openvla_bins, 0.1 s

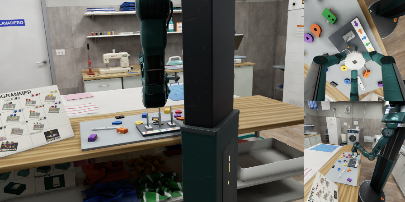R 40 7 1338, 6 97 24, -73 20 -65, 51, tips 0 -32 152, 29 17 152, -32 18 152. Base. Camera 473, -5 -97 -23

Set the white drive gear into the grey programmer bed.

128 130 127 128 128 128 62 128 128 128 128 128 128 128 129 128 128 128 128
